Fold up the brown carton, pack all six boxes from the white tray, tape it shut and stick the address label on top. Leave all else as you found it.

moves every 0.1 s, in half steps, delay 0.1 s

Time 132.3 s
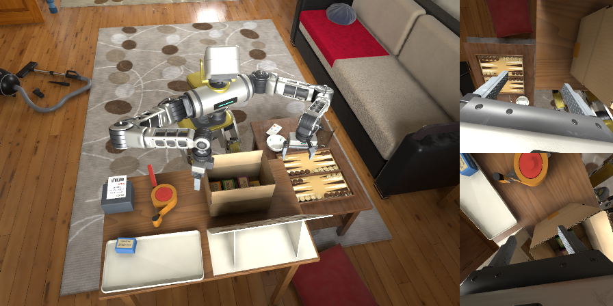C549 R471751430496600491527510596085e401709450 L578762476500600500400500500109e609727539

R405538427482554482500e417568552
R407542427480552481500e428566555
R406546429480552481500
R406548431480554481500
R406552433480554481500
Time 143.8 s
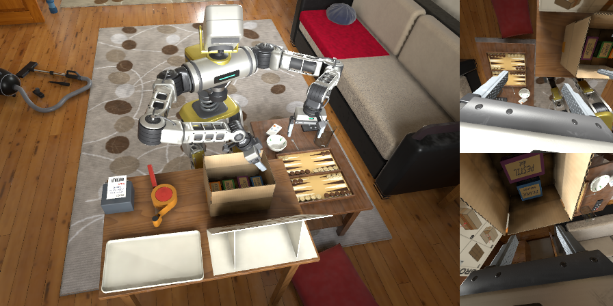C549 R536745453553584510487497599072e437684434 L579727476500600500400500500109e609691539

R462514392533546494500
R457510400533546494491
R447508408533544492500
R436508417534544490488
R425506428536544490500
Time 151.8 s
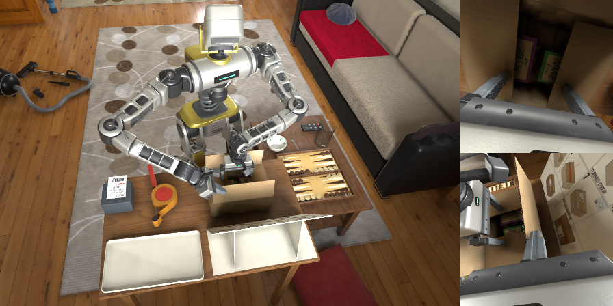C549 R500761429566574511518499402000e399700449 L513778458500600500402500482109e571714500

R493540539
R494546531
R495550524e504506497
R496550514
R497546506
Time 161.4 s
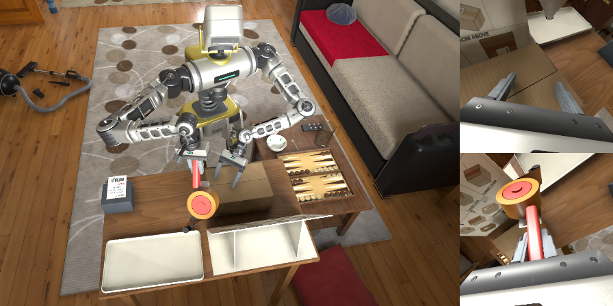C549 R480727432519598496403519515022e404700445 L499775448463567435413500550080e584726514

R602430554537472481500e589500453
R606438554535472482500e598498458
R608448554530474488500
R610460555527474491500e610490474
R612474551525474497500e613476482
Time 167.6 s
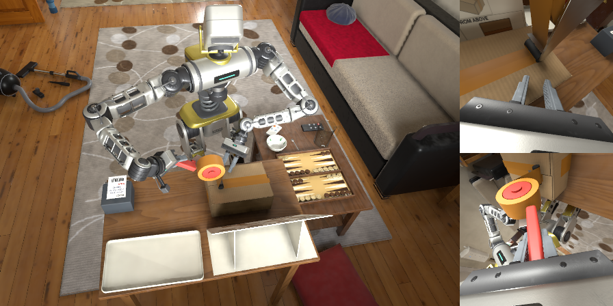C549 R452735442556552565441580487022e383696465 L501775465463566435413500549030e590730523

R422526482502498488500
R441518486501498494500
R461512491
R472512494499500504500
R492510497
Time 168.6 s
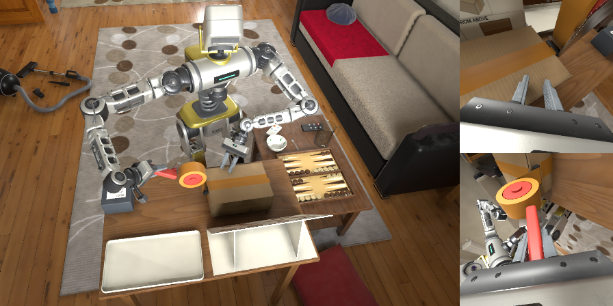C549 R442743440556552565441580487022e381695466 L501775465463566435413500549030e590730523

R508534501
R512530500503500492500
R526502503500500502500
R539474507498500514500
R547462508495500520500
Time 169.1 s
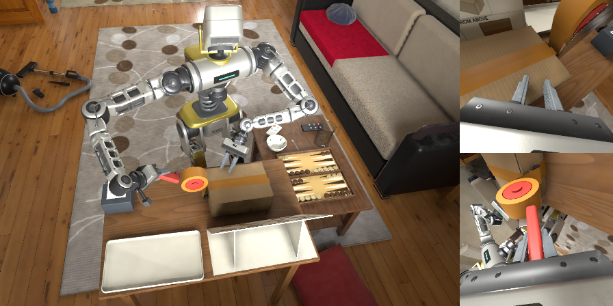C549 R445746440550558564434574485022e383696465 L501775465463566435413500549030e590730523

R547462508497500522500
R545466508497502520500
R539472507498502518500
R526482503499500508500
R512492500
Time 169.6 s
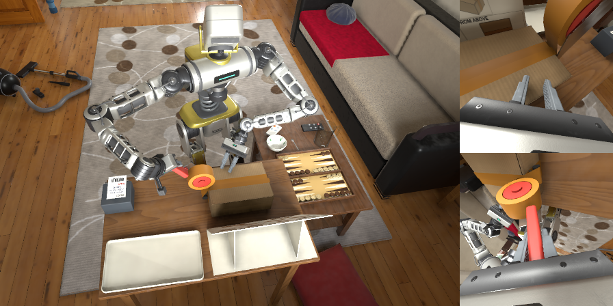C549 R455739442535571561419556482022e386699461 L501775465463566435413500549030e590730523

hold
hold
R472494494504502488500 L523484513510494497505e513472494
R445486489504500484500 L545454526519486496521
R439458486502500486500 L569450531524474499500
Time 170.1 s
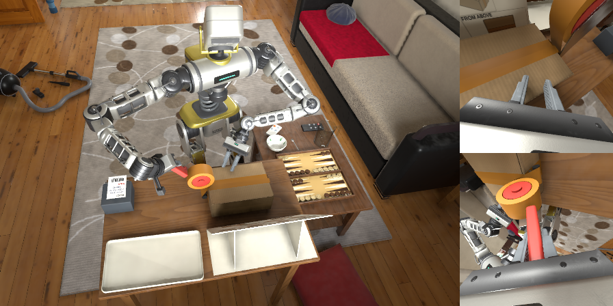C549 R450738441539568562422561484022e384697464 L506771468467570437411498545051e593725523

R453432490502500488500 L592476538532462500516
R455422490502500482500 L607490542536458501500e547456544
R451430492505500476500 L609494544538456501514
R465458493 L607494546538454501500
R488484496501500494500 L607494548538454503507
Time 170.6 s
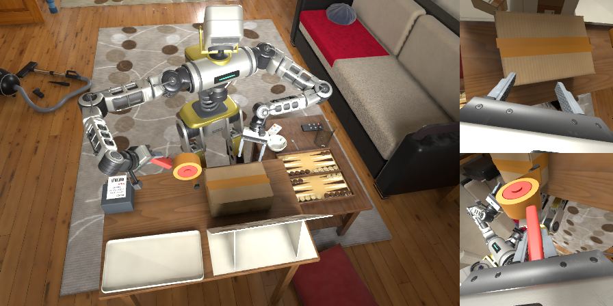C549 R437721439548560564431571485022e380691469 L535767480489589457401488501088e605715536

R502498500 L608492550538456503500
L608490552538456501500e530456564
L606490554538454501500e526458566
L606490556536454501500e518464565
L607488560536454499500
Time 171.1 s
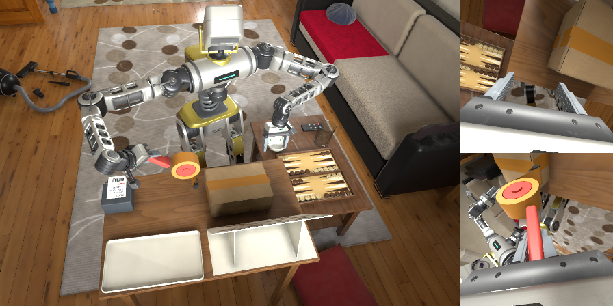C549 R437722439548560564431571485022e380691469 L561764493498599484408492462088e612704554

L599488559534458498500
L560492538522474501500
L522498515
hold
hold
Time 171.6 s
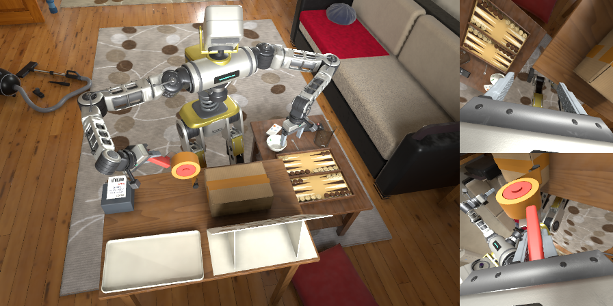C549 R437722439548560564431571485022e380691469 L575763502499600500418499443088e613702563

hold
hold
hold
R502496502
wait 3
B500500496
B500500484
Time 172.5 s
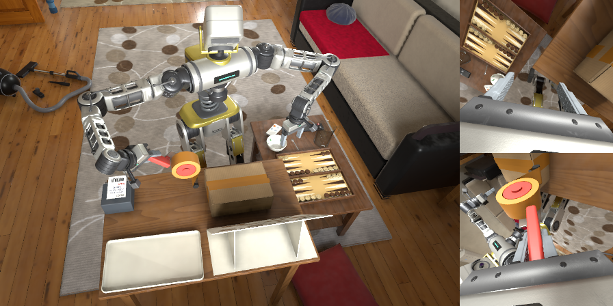C549 R438721439548560564431571485022e380691469 L575763501500600500418500443088e613702562

B500500468
R496498500 L498500498 B500500453
R496498502 B500500442
B500500434
B500500432
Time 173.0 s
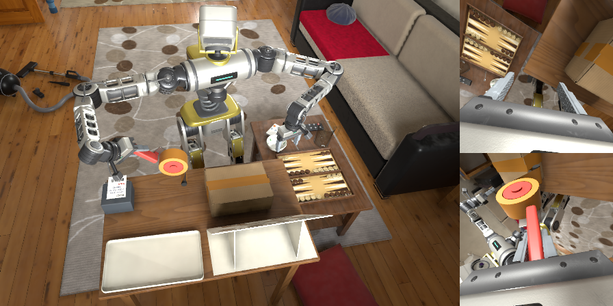C549 R421721448557560555430571496022e367690490 L566763488499600500410500457088e614702538

B500500434
L500500500 B500500441
B500500451
B500500466
B500500482
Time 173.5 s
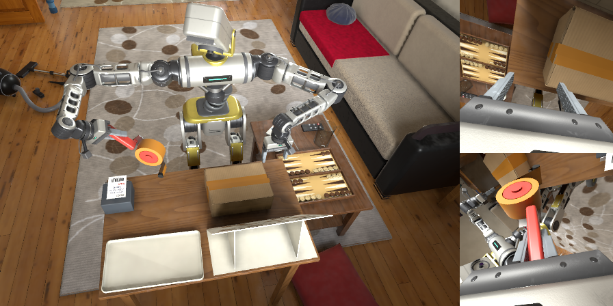C549 R401721464568560541430571512022e358690515 L551763471500600500402500478088e609702512

R503498497 L502500501
hold
hold
R500496500
hold
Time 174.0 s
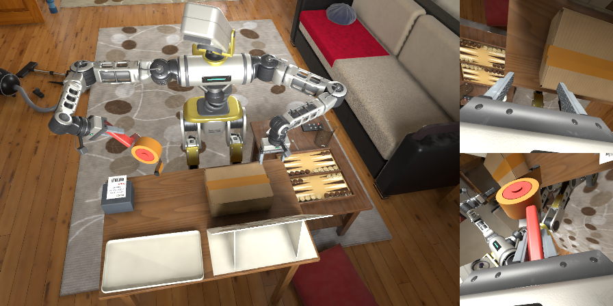C549 R400721466569560540431571513022e358691515 L550763470500600500402500480088e609702512

hold
R504506499497502497500
R522542496477508492500
R540582495457512487500
R544596494449516489500
R542596493449520495500
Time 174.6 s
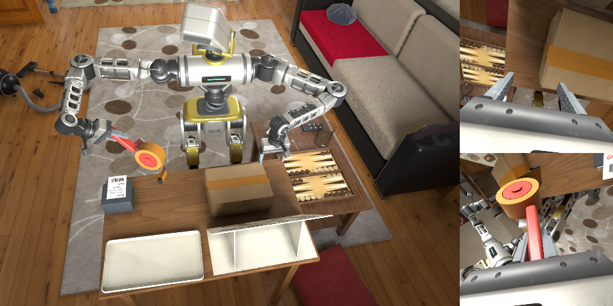C549 R405734465574563522435576502022e358683524 L550763470500600500402500480088e609702512

R540592493449520502500
R536586494448520508500
R529580494448520514500
R526576495449520518500
R524570496452518523500
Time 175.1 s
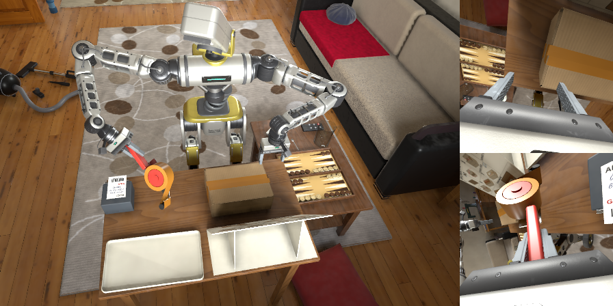C549 R415758462569569476427566481022e359678532 L550763470500600500402500480088e609702512

R520568497454516527500
R518566497454512529500
R516566500455508531500e493548458
R513566503455504533500e496560439
R512564505455500531500
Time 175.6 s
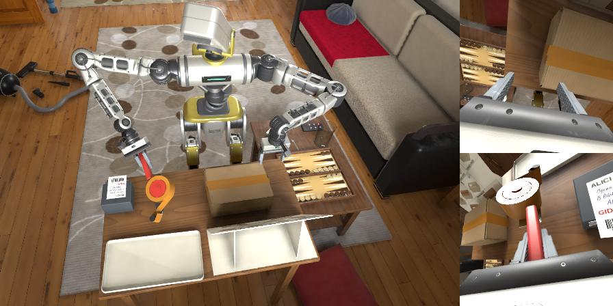C549 R419777462544566439410533471022e357689523 L550763470500600500402500480088e609702512

R502570508455496531500
R497576513462494527500
R499566511476496517500
R499550504
R500528500
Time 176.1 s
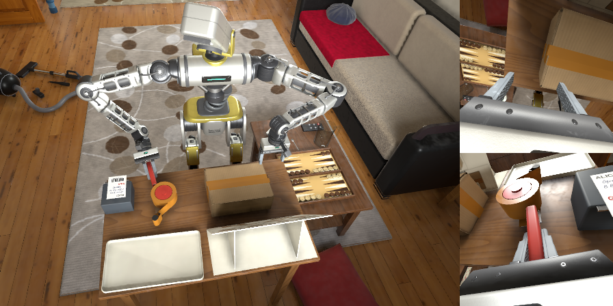C549 R420797464531554422407501463022e361709509 L550763470500600500402500480088e609702512

R499510498498500501528
hold
hold
R498502501
hold
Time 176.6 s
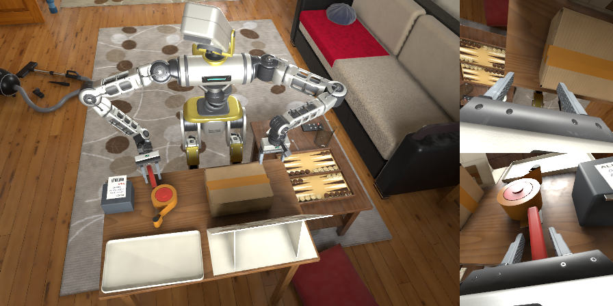C549 R420799464531553421407500463050e361710508 L550763470500600500402500480088e609702512

hold
hold
R490460524
R474422540499498504494
R443416534493486519500
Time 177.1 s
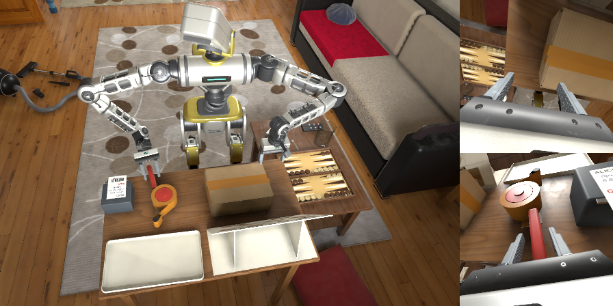C549 R417791469531553421407499463045e359702514 L550763470500600500402500480088e609702512

R416430513487476535492
R406446499481474545500
R411460493475474546493
R424476494473478547500
R441488497470482548500
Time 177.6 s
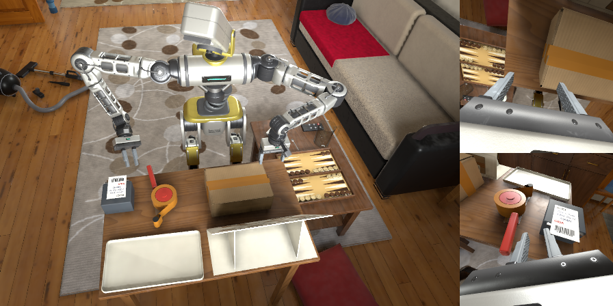C549 R394777469528550418426457448030e358682527 L550763470500600500402500480088e609702512

R458496499468484548500
R468504498468486548500
R477510498468490550500
R481514497468490550497
R484516494468490548497
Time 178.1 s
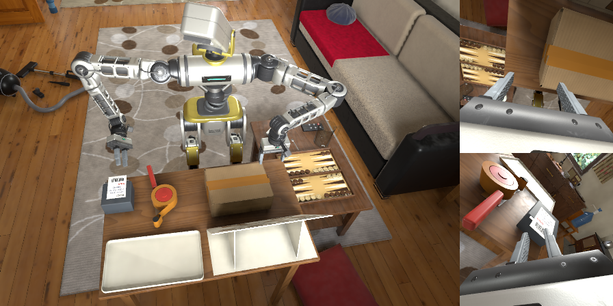C549 R386779469519535408462416460028e357689523 L550763470499600500402500480088e609702512

R485518492468488548500
R487520489468488550500
R489520489470490548500
R493514491481494528500
hold
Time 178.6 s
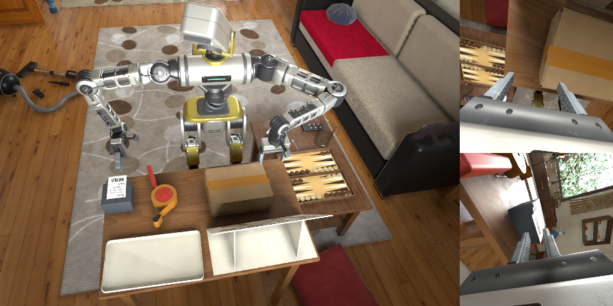C549 R383783466518517403503401483027e359703514 L550763470500600500402500480088e609702512

hold
hold
R503502474501502502500
R507504448
R510504447
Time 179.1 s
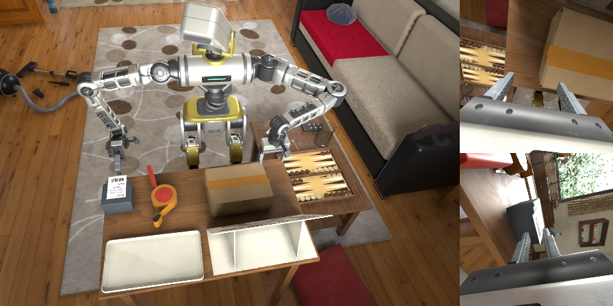C549 R384784459517517403504401483027e359704513 L550763470500600500402500480088e609702512

R508502461502500499473
R504500478
hold
hold
R500504500
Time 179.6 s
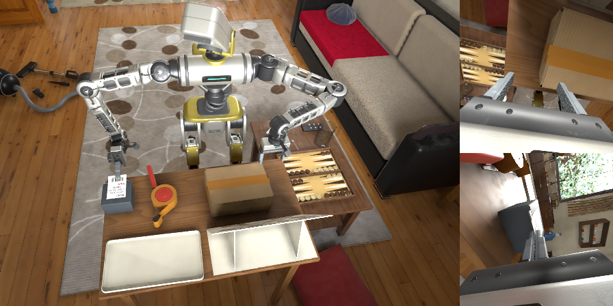C549 R384783456517517403503401484000e359704513 L550763470499600500402499480088e609702512

R497490513
R495470528
R496436532
R507414517499496498500
R544426502499482496500
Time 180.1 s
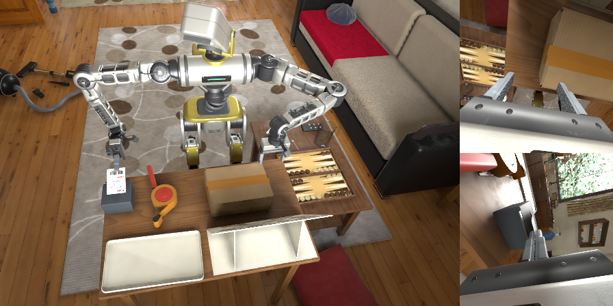C549 R384771461518518403503402483000e357692521 L550763470500600500402500480088e609702512

R584448496498466492500
R608468493497456490500
R616482493497450490500
R621486494497448490500
R621486496498450492500
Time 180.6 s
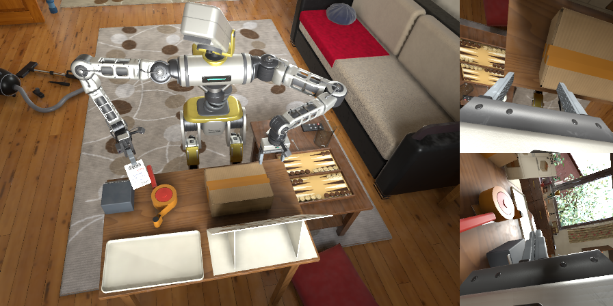C549 R412762459555513418502401485000e357689522 L550763470500600500402500480088e609702512

R621486496498450492500
R619484496498448494500
R618484499499448496500
R618482499497450497500
R616484501498452499500
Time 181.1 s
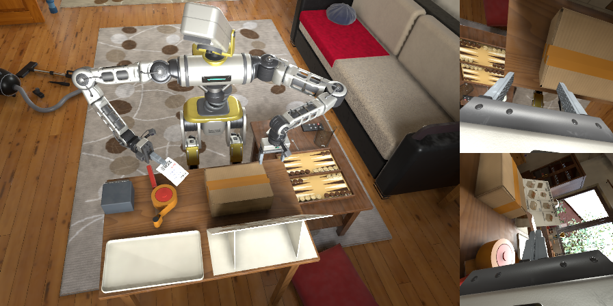C549 R448757458589508455503401489000e358699513 L550763470500600500402500480088e609702512

R615484502499452502500
R613486504497452505500e526540429
R611488505496456507500
R610490507497458513500
R610494509497460518500
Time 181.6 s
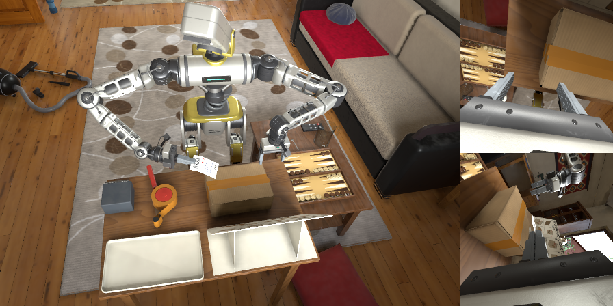C549 R475754460599513492513401494000e367710494 L550763470500600500402500480088e609702512

R610498507494466522500
R609504505493470527500
R607506506494474533500
R598508502493478535500
R560506500494488524500
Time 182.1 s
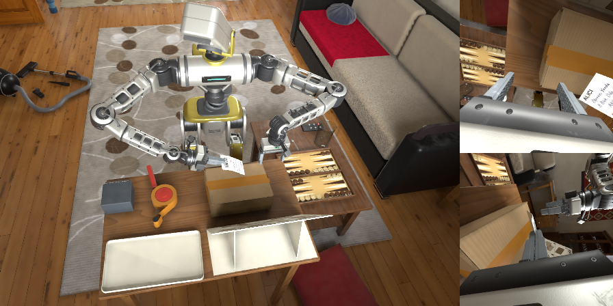C549 R506755461590541518540409508000e392700464 L550763470500600500402500480088e609702511

hold
hold
R498500501
R502504499
R504524501
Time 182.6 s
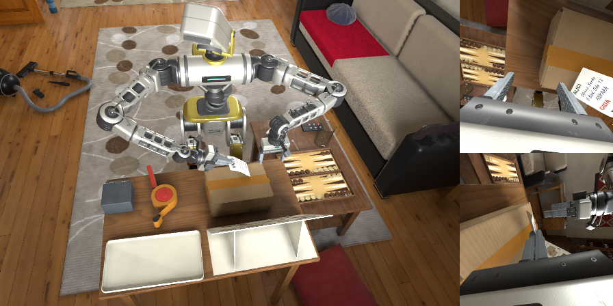C549 R507756461589542518541409508000e396697461 L550763470499600500402500480088e609702512

R503544503
R497546503
R487536499500502500500 L494502500
R482534497e493516506 L465514493
R482536497e495516505 L432526486
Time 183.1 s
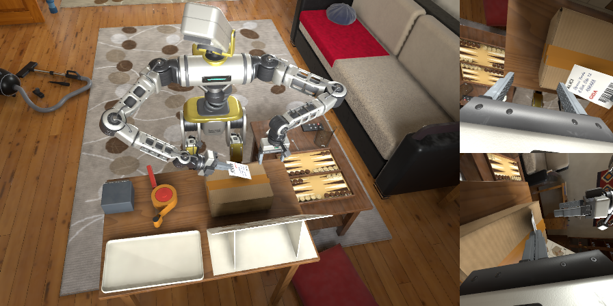C549 R505768461589542517542409508000e396705462 L545765469500600500402500480088e608703509

R489536497e498526507 L416534482500502500500
R491530498 L419536483
R496516499 L437540488
L459544493
L480536495
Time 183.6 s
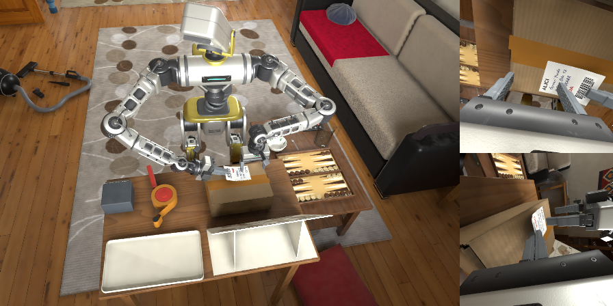C549 R503773461589542517541409508000e395710464 L528776466500600500402500480088e595711493

L493524498
R500500500 L500514500
L500510500499500498500
hold
hold
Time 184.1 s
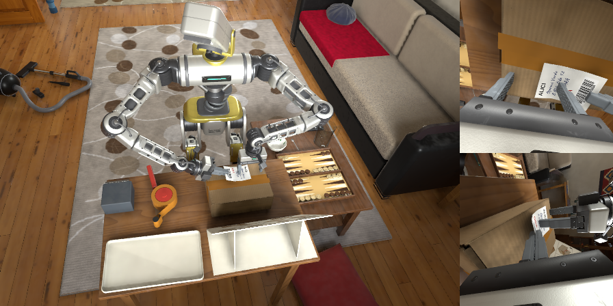C549 R503773461589543517542410508000e396709464 L528777466499600499402499481087e595712493

R500498500500498500514
hold
hold
hold
R498500499
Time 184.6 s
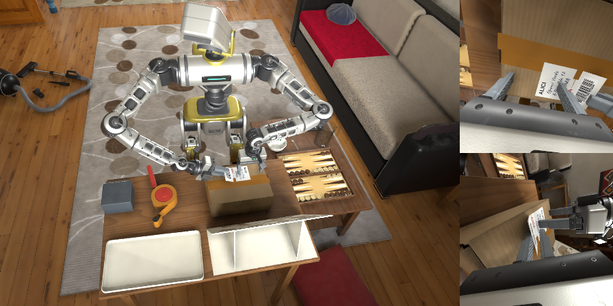C549 R503773461589543518542410508014e396709463 L528777466499600500402499481088e594712493

R495498497
R489494497
R476486494
R462476492500502500512
R449458489
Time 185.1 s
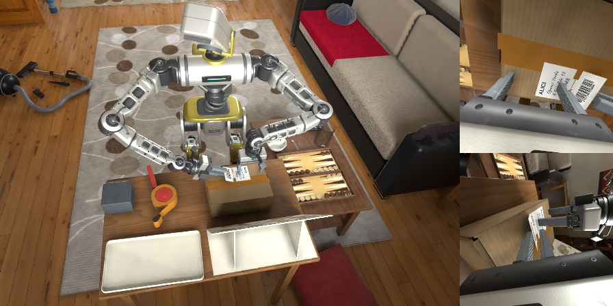C549 R498770460589543517542410508027e392706465 L528777466499600500402499481088e594712493

R439442488502500499512 L499506502
R436434486 L481496515
R437434488500498500512 L459484524
R437432488 L430486511
R441436489e452472551 L415498494e431510444
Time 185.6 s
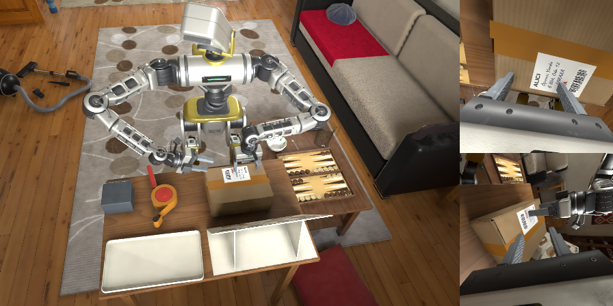C549 R480750456589543517542410508051e378691475 L517775468500600500402500481088e589713488

R462462492 L442514491
R487488497 L480520495
L502516499
hold
hold
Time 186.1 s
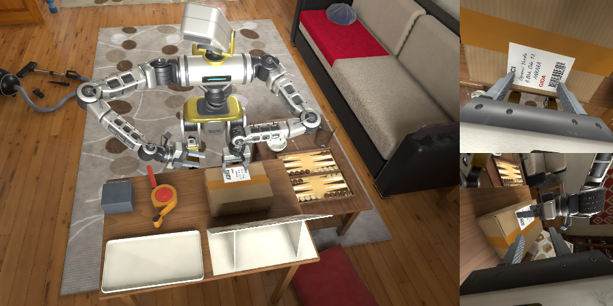C549 R476747456589543517542410508051e374690480 L512777467500600500402500481087e582715483

L504510499500500500493
hold
hold
hold
L504510501500500500460
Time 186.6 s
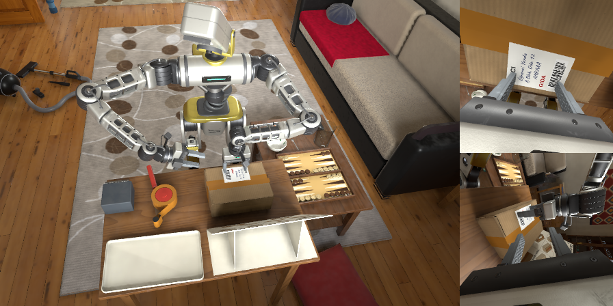C549 R477747456589543518542409508051e374690480 L512777467500600500402500481080e582715483

L504510501500500500460
L502510501500500500468
hold
hold
hold
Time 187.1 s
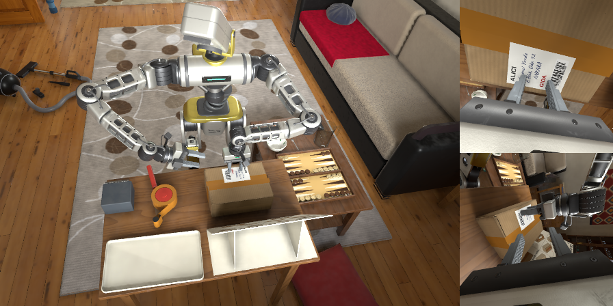C549 R477747456589543518542410508051e374690480 L512777467500600499402500481020e582715483

hold
hold
L502508499500500500494
L502496499
L503484497500500500516
L505480482
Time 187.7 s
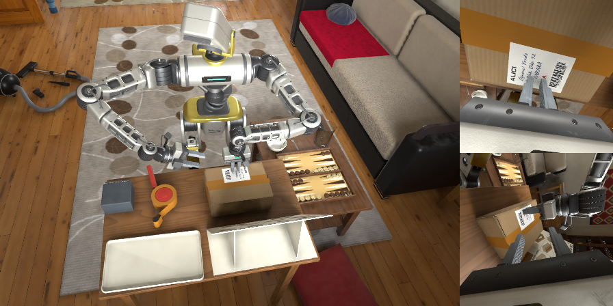C549 R477748455589543518542410508051e374690480 L512776467500600500402500481014e582714483

L507488467500500500540
L509498456500500500540
L508504461500500500532
L504510476
L500514492
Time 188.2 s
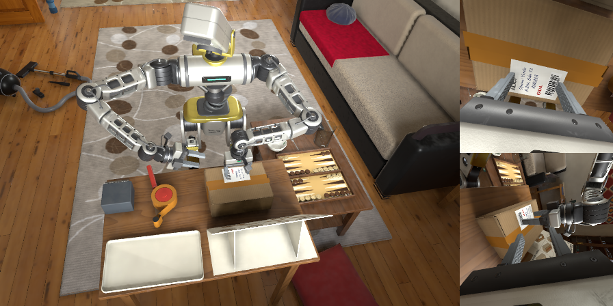C549 R477747455589543518542410508051e374690480 L514774458500600500402500480088e581713482

L500518500
L502516499
L500510500
L502510499500500500492
hold
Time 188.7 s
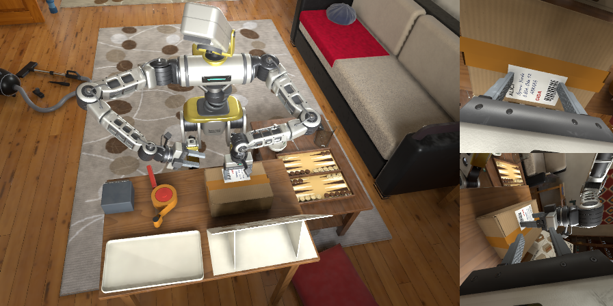C549 R477747456589543517542410508051e374690480 L514777458500600500402500481088e581714482

hold
hold
L500510500500500500460
L500510500500500500460
L501510502500500500470
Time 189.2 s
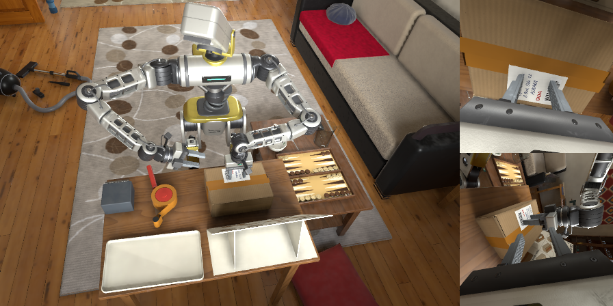C549 R477747456589543518542410508051e374690480 L514777458500600500402500481026e581714482

hold
hold
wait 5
R499502498
hold
hold
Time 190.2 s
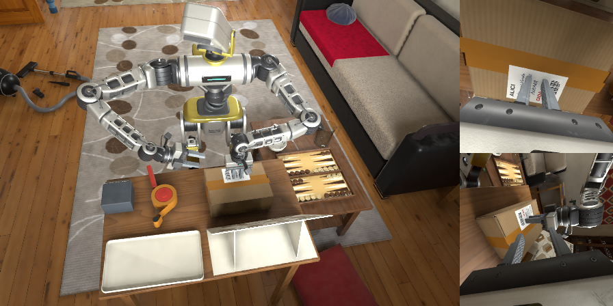C549 R477748455589543517542409508051e374690480 L514777458500600500402500481021e581714482

hold
L516478504500500500503
L537452506500500500510
L562452508e555466533
L582472513500500500507e565470548
L592482512e568476560
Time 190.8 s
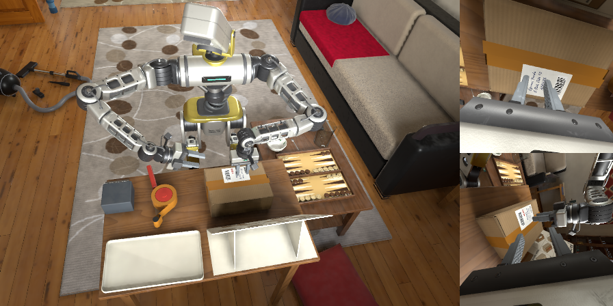C549 R477748455589542518542409508051e374690480 L526768460500600499402500481038e592708489

L593486514502500499508e563476564
L591486514e561478570
L591486514500500500507
L593486514
L592486512502500499507
